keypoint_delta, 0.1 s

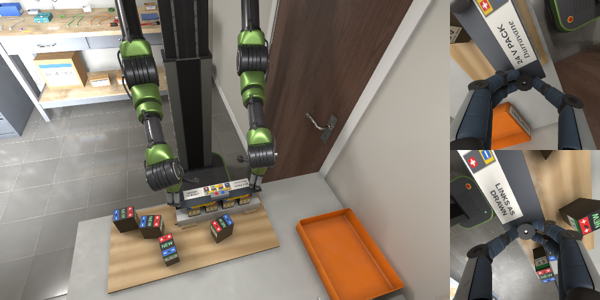R -141 742 450, 1 100 -1, -4 -1 -100, 19, tips 0 -18 144, 12 19 146, -12 17 145. L 153 743 531, 0 100 0, 30 0 96, 19, tips 0 19 144, 12 -17 145, -12 -17 146. Base. Camera 901, 3 73 68, 100 -4 0

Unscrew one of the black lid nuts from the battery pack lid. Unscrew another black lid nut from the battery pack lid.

R502500498485499484511500520t500518493i500483494m500489496 L499499499483500487516500514t500482493i500513496m500512496 B500500500
